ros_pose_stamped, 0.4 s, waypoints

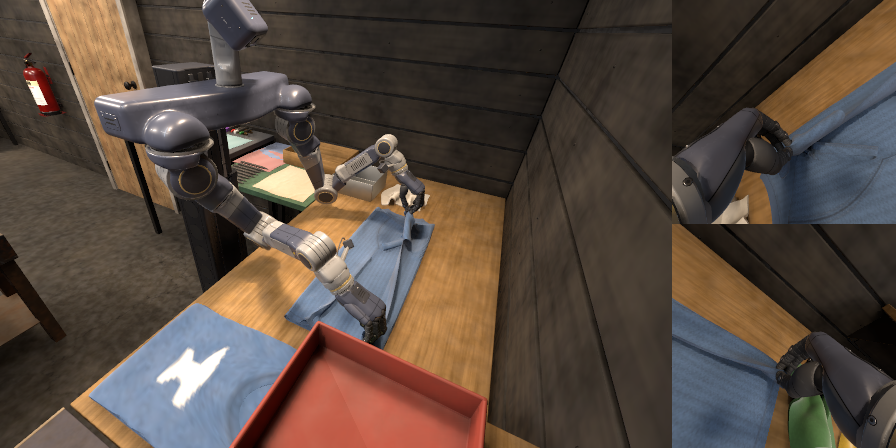R 520 -149 861, 13 0 -99, 99 0 13, 0, tips 16 45 122, 21 59 126, 4 56 125, -12 52 122, -27 53 109. L 467 343 925, 3 0 -100, -100 1 -3, 0, tips 17 -44 122, 21 -58 125, 4 -55 124, -12 -52 122, -27 -54 109. Base. Camera 634 -614 1469, -35 75 -55, 89 45 5
right_pose: {position: {x: 0.5204, y: -0.1489, z: 0.8615}, orientation: {x: 0.706, y: 0.705, z: 0.046, w: 0.047}}
right_gripper: {position: 0.0000}
right_thumb: {thumb_x: 0.0162, thumb_y: 0.0451, thumb_z: 0.1220}
right_index: {index_x: 0.0205, index_y: 0.0587, index_z: 0.1258}
right_middle: {middle_x: 0.0042, middle_y: 0.0557, middle_z: 0.1246}
right_ring: {ring_x: -0.0122, ring_y: 0.0521, ring_z: 0.1215}
right_little: {little_x: -0.0275, little_y: 0.0535, little_z: 0.1091}
left_pose: {position: {x: 0.4669, y: 0.3432, z: 0.9250}, orientation: {x: -0.705, y: 0.709, z: -0.009, w: 0.011}}
left_gripper: {position: 0.0000}
left_thumb: {thumb_x: 0.0169, thumb_y: -0.0444, thumb_z: 0.1218}
left_index: {index_x: 0.0210, index_y: -0.0584, index_z: 0.1253}
left_middle: {middle_x: 0.0044, middle_y: -0.0553, middle_z: 0.1243}
left_ring: {ring_x: -0.0122, ring_y: -0.0519, ring_z: 0.1217}
left_little: {little_x: -0.0273, little_y: -0.0540, little_z: 0.1094}
base: {forward: 0.0000, left: 0.0000, turn_left: 0.000}

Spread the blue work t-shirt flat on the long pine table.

right_pose: {position: {x: 0.5095, y: -0.1489, z: 0.8521}, orientation: {x: 0.705, y: 0.705, z: 0.051, w: 0.053}}
right_thumb: {thumb_x: 0.0170, thumb_y: 0.0565, thumb_z: 0.1172}
right_index: {index_x: 0.0201, index_y: 0.0471, index_z: 0.1215}
right_middle: {middle_x: 0.0045, middle_y: 0.0525, middle_z: 0.1234}
right_ring: {ring_x: -0.0122, ring_y: 0.0529, ring_z: 0.1215}
right_little: {little_x: -0.0270, little_y: 0.0541, little_z: 0.1091}
left_pose: {position: {x: 0.4355, y: 0.3436, z: 0.8986}, orientation: {x: -0.705, y: 0.709, z: -0.008, w: 0.009}}
left_gripper: {position: 0.0003}
left_thumb: {thumb_x: 0.0175, thumb_y: -0.0556, thumb_z: 0.1171}
left_index: {index_x: 0.0203, index_y: -0.0474, index_z: 0.1213}
left_middle: {middle_x: 0.0045, middle_y: -0.0522, middle_z: 0.1230}
left_ring: {ring_x: -0.0122, ring_y: -0.0518, ring_z: 0.1217}
left_little: {little_x: -0.0273, little_y: -0.0539, little_z: 0.1095}
base: {forward: -0.0002, left: 0.0000, turn_left: 0.000}
